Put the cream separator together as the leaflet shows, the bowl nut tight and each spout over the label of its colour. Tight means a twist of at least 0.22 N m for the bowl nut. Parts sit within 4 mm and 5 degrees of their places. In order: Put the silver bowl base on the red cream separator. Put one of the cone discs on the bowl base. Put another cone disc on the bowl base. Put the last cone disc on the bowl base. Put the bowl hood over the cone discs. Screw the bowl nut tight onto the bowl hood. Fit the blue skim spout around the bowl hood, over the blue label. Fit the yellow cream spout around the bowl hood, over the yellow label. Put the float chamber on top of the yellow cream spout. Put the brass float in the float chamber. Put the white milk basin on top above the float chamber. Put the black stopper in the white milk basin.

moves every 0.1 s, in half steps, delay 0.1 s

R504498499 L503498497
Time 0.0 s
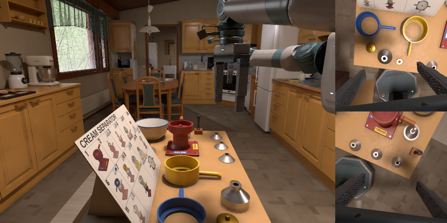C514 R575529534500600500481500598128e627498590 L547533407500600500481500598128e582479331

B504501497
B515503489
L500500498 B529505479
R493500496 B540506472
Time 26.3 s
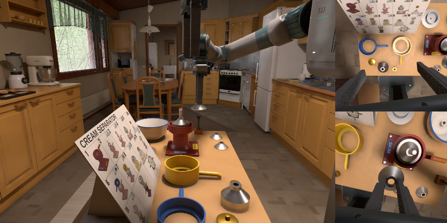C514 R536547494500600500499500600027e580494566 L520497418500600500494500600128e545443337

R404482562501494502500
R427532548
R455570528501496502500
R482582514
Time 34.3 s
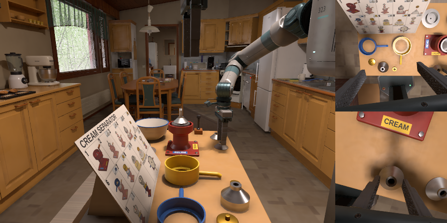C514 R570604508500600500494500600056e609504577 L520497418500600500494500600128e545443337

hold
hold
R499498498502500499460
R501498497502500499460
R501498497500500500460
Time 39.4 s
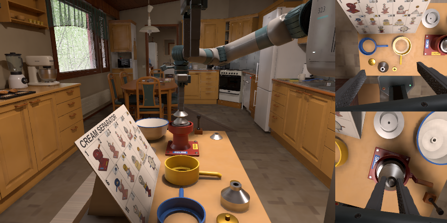C514 R518561506500600500494500600026e579495565 L520497418500600500494500600128e545443337

R503512497
R504512499
R502512499
R502512499
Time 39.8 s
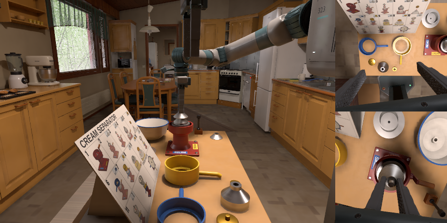C514 R518563506500600500494500600026e580496565 L520497418500600500494500600128e545443337

R502512499
R501512497
R501512497
R504512499
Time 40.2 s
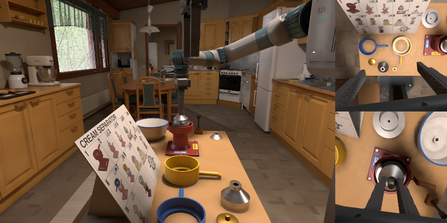C514 R518565506500600500494500600026e580497564 L520497418500600500494500600128e545443337

R504512499
hold
hold
hold
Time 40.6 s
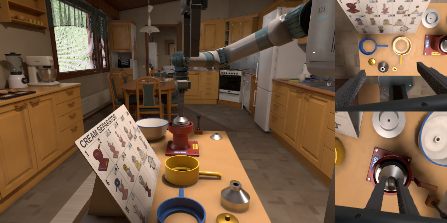C514 R518567506500600500494500600026e580498564 L520497418500600500494500600128e545443337

R502500499500502500517
hold
hold
hold
R503488497
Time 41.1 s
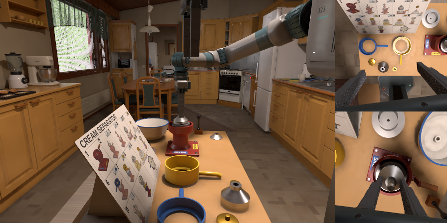C514 R518567506500600500495500600043e580498564 L520497418500600500494500600128e545443337

R503470497
R501444497
R502420499
R516416509
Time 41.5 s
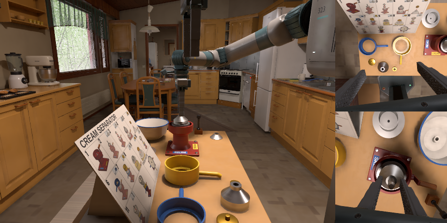C514 R518562506500600500495500600043e579495565 L520497418500600500494500600128e545443337

R545428527
R575458548
R599490566
R612512572
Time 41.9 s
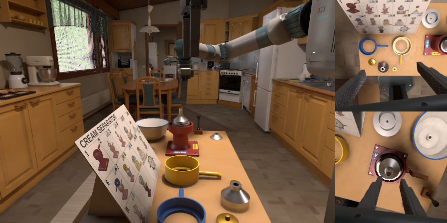C514 R523553509499600500495500600043e584491570 L520497417500600500494500600128e545443337

R616524575
R618528576502498499512
R616530576
R615534573
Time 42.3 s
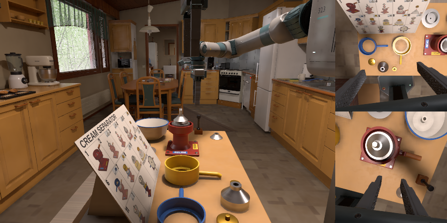C514 R543556523499600500495500600055e607481583 L520497418500600500494500600128e545443337

R610542570499500498500
R601554565
R592566558
R577578549
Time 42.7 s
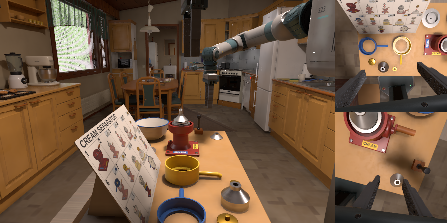C514 R558563533500600500495500600055e619472588 L520497417500600500494500600128e545443337

R563588540
R549594530
R537598522
R525592514
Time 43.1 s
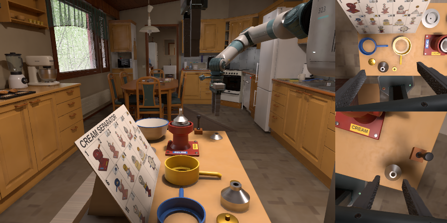C514 R569576540500600500495500600055e626468589 L520497417500600500494500600128e545443337

R516578507
R507556502
R504530500
hold
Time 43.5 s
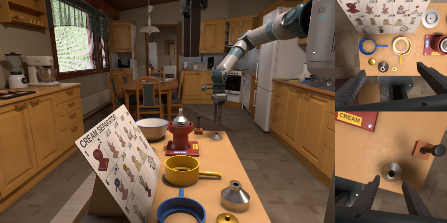C514 R572590542500600500495500600055e624474588 L520497418500600500494500600128e545443337

hold
hold
hold
R499514498
R499530498
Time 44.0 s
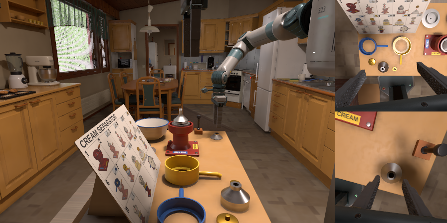C514 R572592542500600500495500600055e624475588 L520497418500600500494500600128e545443337

R500548500
R502556499
R501554497
R502542499
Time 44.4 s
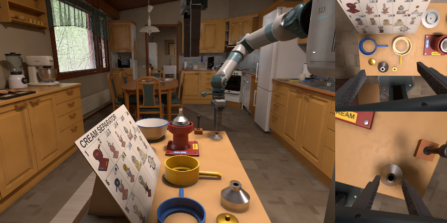C514 R571598543500600500495500600055e622479587 L520497418500600500494500600128e545443337

R502526499
hold
hold
R501500497
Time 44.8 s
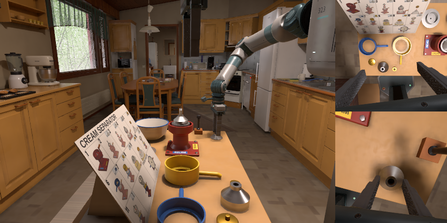C514 R572604543500600500495500600055e621483586 L520497418500600500494500600128e545443337

hold
R501498497500500500460
R502498499500500500460
R502498499500500500460
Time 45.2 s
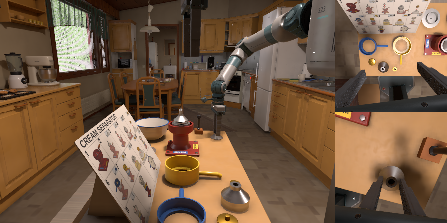C514 R571604542500600500495500600028e621483586 L520497418500600500494500600128e545443337

R502500499
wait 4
R502480499
R499456498
R495418493
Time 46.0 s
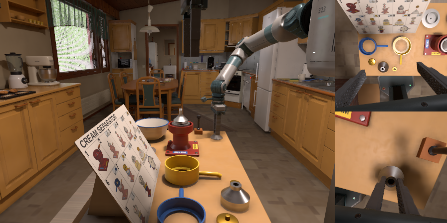C514 R572604543500600500495500600026e621483586 L520497418500600500494500600128e545443337

R489388487
R474374478
R457372468500500500500
R439382455
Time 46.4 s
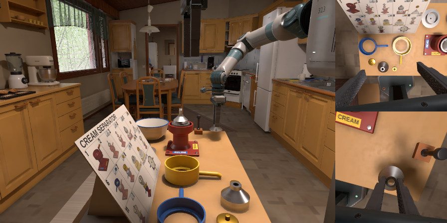C514 R569586541500600500495500600026e623474588 L520497417500600500494500600128e545443337

R424390444
R415398437e432532482
R411402434e422538477
R409404433
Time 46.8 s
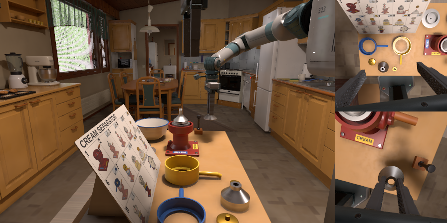C514 R558571534500600500495500600026e618476587 L520497418500600500494500600128e545443337

R409406433
R407406434
R406406432
R406408432
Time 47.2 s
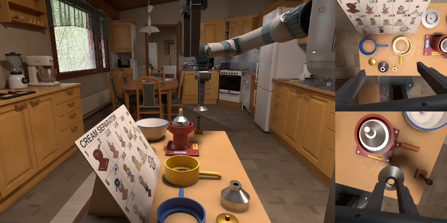C514 R543556523500600500495500600026e604482582 L520497418500600500494500600128e545443337

R406412432
R404436431
R406468432
R429520446
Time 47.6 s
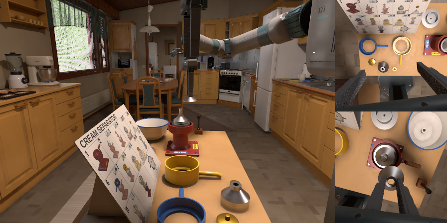C514 R526542511501600500495500600026e582487570 L520497417500600500494500600128e545443337

R456564466
R483580483
R496572495
R501544497
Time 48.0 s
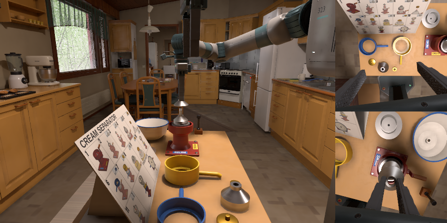C514 R518551506501600500495500600026e578492565 L520497417500600500494500600128e545443337

hold
hold
hold
hold
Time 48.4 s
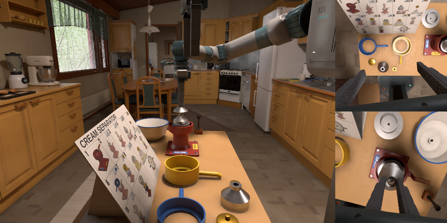C514 R518555506500600500495500600026e579493565 L520497418500600500494500600128e545443337

hold
hold
R504502499
R504506499
R504512499
